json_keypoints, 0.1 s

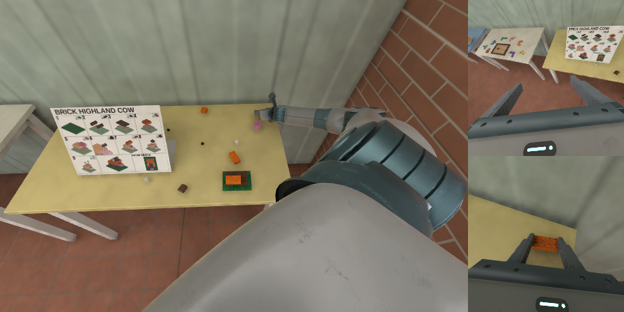R 608 -735 23, 70 -36 -61, -46 -89 0, 62. L 462 397 594, 68 -3 -73, -24 -95 -18, 128. Base. Head -43 55. Camera 106 -50 779, 42 -39 -82, -68 -73 0
{"right": {"points": [523.9, -691.6, 96.5, 627.0, -698.3, 22.9, 589.5, -771.6, 23.0]}, "left": {"points": [380.7, 400.4, 682.1, 444.5, 326.4, 580.5, 480.1, 467.4, 607.8]}, "base": [0.0, 0.0, 0.000], "head": [-0.751, 0.960]}

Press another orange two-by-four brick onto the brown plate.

{"right": {"points": [523.9, -691.2, 96.2, 624.8, -702.4, 22.7, 591.8, -766.8, 22.7]}, "head": [-0.748, 0.960]}
